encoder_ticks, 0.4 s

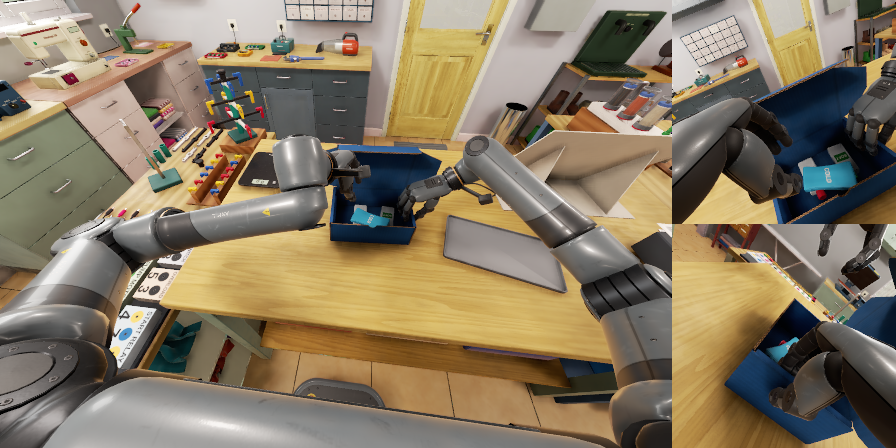R joints 47 49 -37 82 108 -80 -68, 588 -159 71, -3 16 -99, -12 98 16, 10, tips 17 32 123, 25 59 125, 6 57 125, -13 57 121. L joints 47 51 -51 133 28 -78 85, 535 14 210, 17 -32 -93, -98 1 -19, 36, tips 16 -21 123, 26 -73 125, 6 -73 125, -15 -73 121. Torso joints 714. Base. Head 7 50. Camera 127 8 564, 63 7 -77, 11 -99 0
2580,2606,1627,2977,3273,1139,1273,10,17,32,123,25,59,125,6,57,125,-13,57,121,2585,2632,1467,3559,2364,1163,3020,36,16,-21,123,26,-73,125,6,-73,125,-15,-73,121,714,0,0,2048,2122,2620

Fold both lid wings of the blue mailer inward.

2603,2645,1660,3014,3298,1115,1358,40,17,18,123,26,74,125,6,75,125,-15,74,121,2483,2746,1568,3583,2445,1312,2981,35,17,-21,123,26,-73,125,6,-73,125,-15,-73,121,713,0,0,2048,2122,2620
